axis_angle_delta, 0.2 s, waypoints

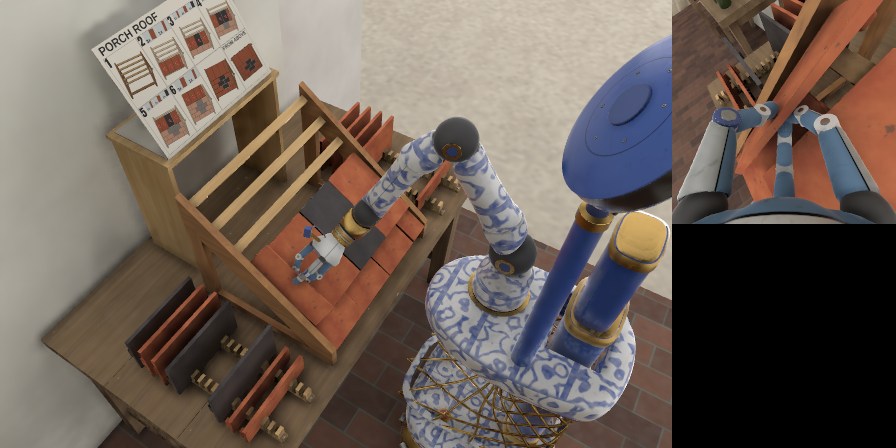R 514 267 916, 39 75 -54, 44 -66 -61, 4, tips 0 -16 145, 3 5 145, -7 5 144. Base. Camera -31 923 2173, 34 -53 -78, -85 -53 -1

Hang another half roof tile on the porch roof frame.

position: 0.5 -0.2 -0.8; rotation: 0.87 -0.03 0.49 2.1; gripper: 3.1; thumb: 0.0 2.8 -1.8; index: -3.1 -2.1 -3.2; middle: 3.0 -1.8 -2.8
base: 0.0 0.0 0.0
